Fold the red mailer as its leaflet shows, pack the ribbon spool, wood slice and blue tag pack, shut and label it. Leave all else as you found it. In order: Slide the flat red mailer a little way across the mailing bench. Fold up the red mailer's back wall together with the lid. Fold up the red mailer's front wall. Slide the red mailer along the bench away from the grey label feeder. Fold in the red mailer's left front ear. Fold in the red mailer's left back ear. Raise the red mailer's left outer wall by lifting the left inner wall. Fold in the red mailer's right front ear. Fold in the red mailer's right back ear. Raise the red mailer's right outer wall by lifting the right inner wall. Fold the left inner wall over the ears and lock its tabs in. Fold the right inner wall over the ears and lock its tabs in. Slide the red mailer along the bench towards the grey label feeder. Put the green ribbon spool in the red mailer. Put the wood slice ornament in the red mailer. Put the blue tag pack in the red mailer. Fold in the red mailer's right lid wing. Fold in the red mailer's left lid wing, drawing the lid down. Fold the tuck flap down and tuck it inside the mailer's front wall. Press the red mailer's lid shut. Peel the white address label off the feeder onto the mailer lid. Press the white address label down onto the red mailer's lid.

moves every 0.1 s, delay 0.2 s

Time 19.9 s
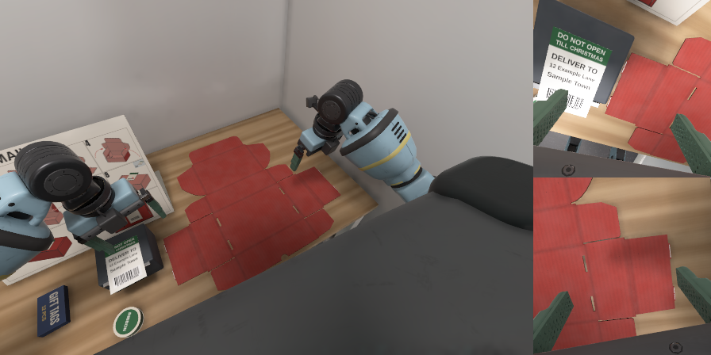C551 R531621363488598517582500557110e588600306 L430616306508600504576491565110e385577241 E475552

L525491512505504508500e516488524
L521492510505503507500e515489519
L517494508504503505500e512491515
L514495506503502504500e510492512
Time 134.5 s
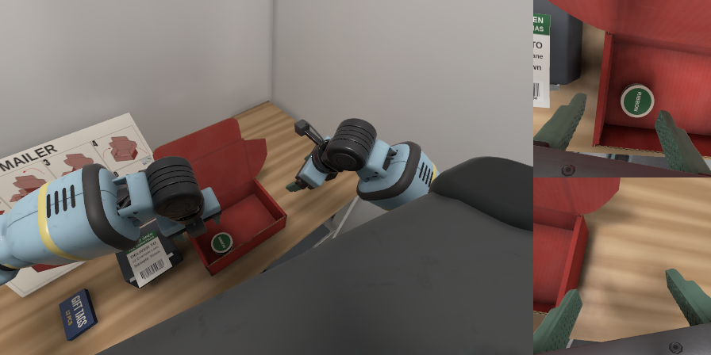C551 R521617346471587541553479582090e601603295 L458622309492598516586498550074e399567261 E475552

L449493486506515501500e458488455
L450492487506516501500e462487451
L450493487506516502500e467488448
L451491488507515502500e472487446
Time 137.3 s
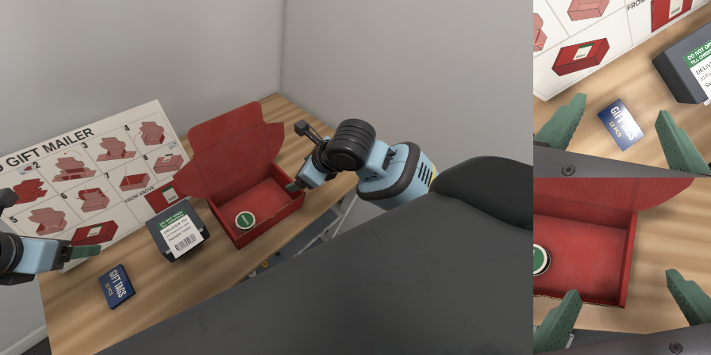C551 R521617347471587541553479582090e602603296 L402613294503590543600500492074e366553205 E475552

B487538494
B487539493
B486539493
B486538494
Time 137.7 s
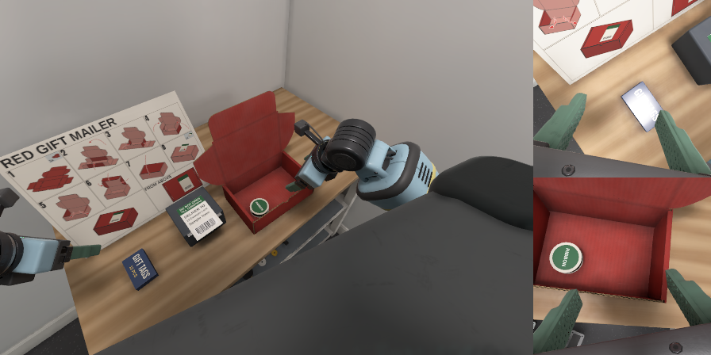C551 R521617347471587541553479582090e602603297 L402613294503590543600500492074e367553205 E475552

B487538494
B487537494
B488535494
B488533494
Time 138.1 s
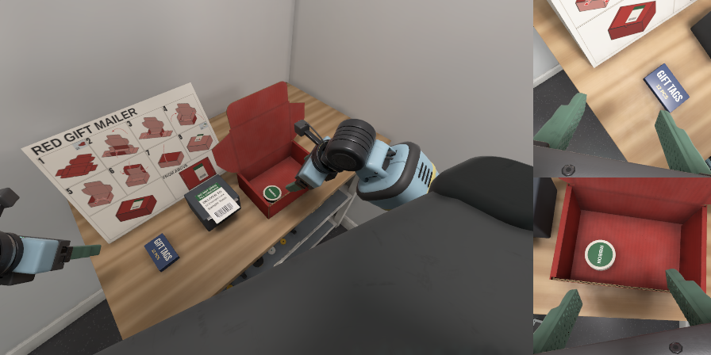C551 R521617347471587541553479582090e602603297 L402613294503590543600500492074e366553205 E475552

B489531495
B490529495
B491526496
B492523496
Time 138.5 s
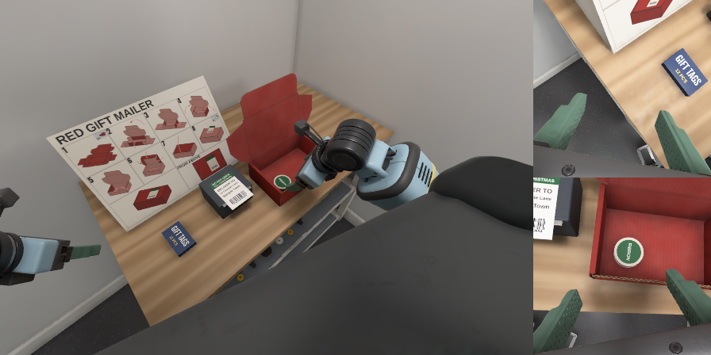C551 R521617347471587541553479582090e602603296 L402613294503590543600500492074e366553205 E475552

B493520497
B494517497
B495513498
B497509498
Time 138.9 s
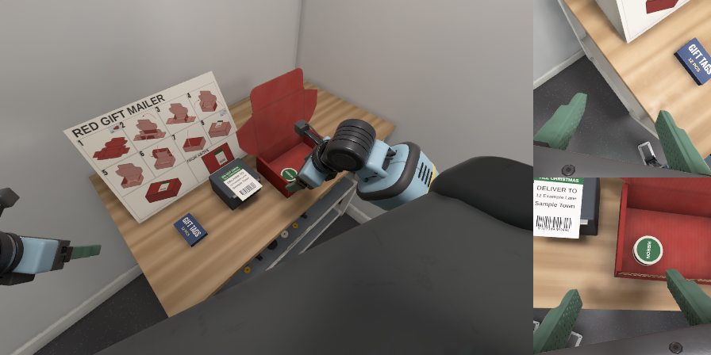C551 R521617347471587541553479582090e601603296 L402613294503590543600500492074e366553204 E475552

B498506499
hold
B500503498
B499507495
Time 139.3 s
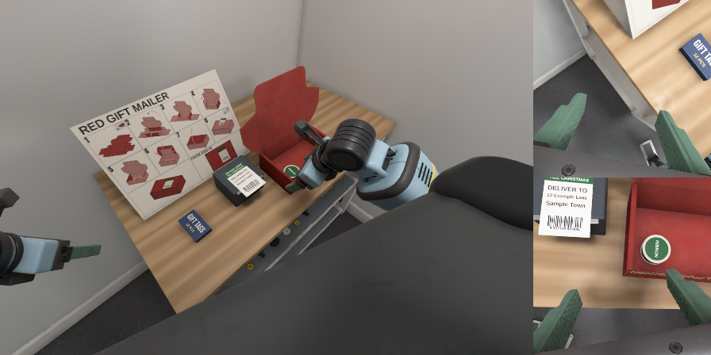C551 R521617347471587541553479582090e601603295 L402613294503590543600500492074e365553204 E475552

B498512491
B497517487
B496521484
B495525482
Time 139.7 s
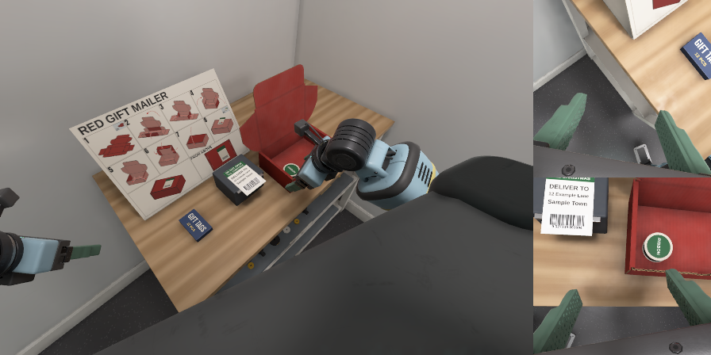C552 R521617347471587541553479582090e601603296 L402613294503590542600500492074e365553203 E475552

B495529479
B495532476
B495534475
B494536473
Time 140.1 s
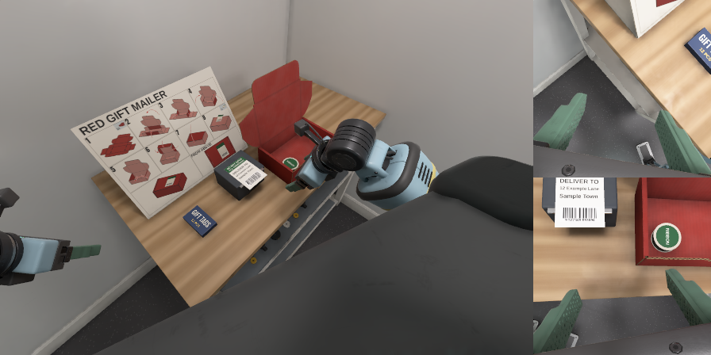C551 R521617347471587541553479582090e601603297 L402613294503590543600500492074e366553203 E475552

B494537472
B494537472
B494537473
B494537473
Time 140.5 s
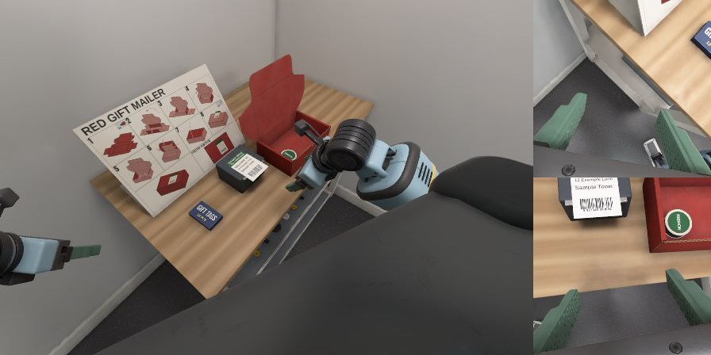C551 R521617347471587541553479582090e601603295 L402613294503590543600500492074e365553204 E475552

B495535474
B495533475
B495530477
B495527479
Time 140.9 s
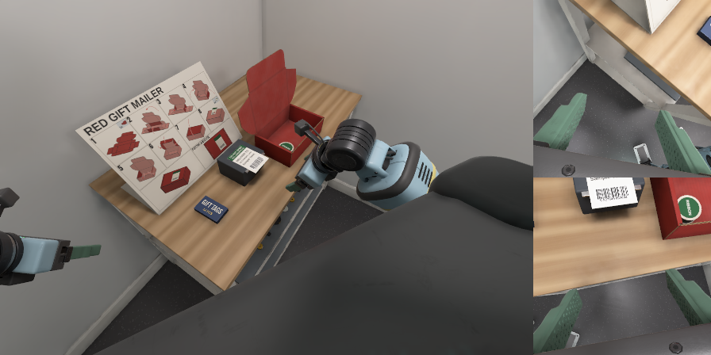C551 R521617347471587541553479582090e601603295 L402613294503590543600500492074e365553204 E475552

B496524482
B497520485
B497516488
B498511492
